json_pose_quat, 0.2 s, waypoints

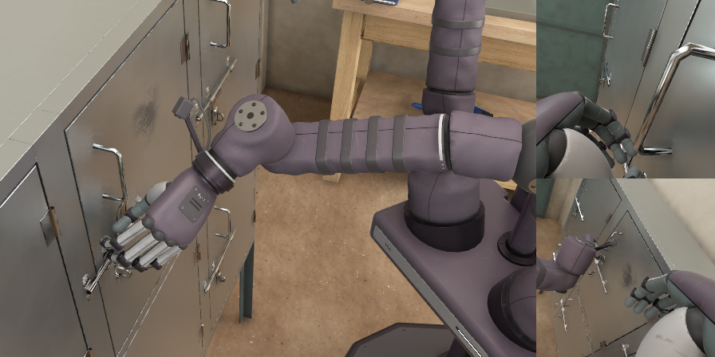R 350 -222 1487, 0 0 -100, 100 0 0, 114, tips 15 -24 137, 21 109 141, 4 109 141, -13 110 136, -28 111 118. L 745 -115 1245, 59 -48 -65, -63 -78 0, 13, tips 15 -36 136, 21 -64 140, 4 -64 140, -12 -65 136, -27 -68 121. Camera 871 520 1938, -36 -63 -69, -88 47 4
{"right": {"position": [0.350, -0.222, 1.487], "rotation": [0.001, -0.707, -0.707, 0.001], "gripper": 0.114, "thumb": [0.015, -0.024, 0.137], "index": [0.021, 0.109, 0.141], "middle": [0.004, 0.109, 0.141], "ring": [-0.013, 0.110, 0.136], "little": [-0.028, 0.111, 0.118]}, "left": {"position": [0.745, -0.115, 1.245], "rotation": [0.139, 0.855, -0.304, 0.396], "gripper": 0.013, "thumb": [0.015, -0.036, 0.136], "index": [0.021, -0.064, 0.140], "middle": [0.004, -0.064, 0.140], "ring": [-0.012, -0.065, 0.136], "little": [-0.027, -0.068, 0.121]}}

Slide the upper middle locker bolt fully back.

{"right": {"position": [0.349, -0.224, 1.487], "rotation": [0.001, -0.708, -0.707, 0.000]}, "left": {"position": [0.720, -0.144, 1.247], "rotation": [0.143, 0.852, -0.311, 0.395], "gripper": 0.041, "thumb": [0.016, -0.007, 0.140], "ring": [-0.013, -0.065, 0.136]}}
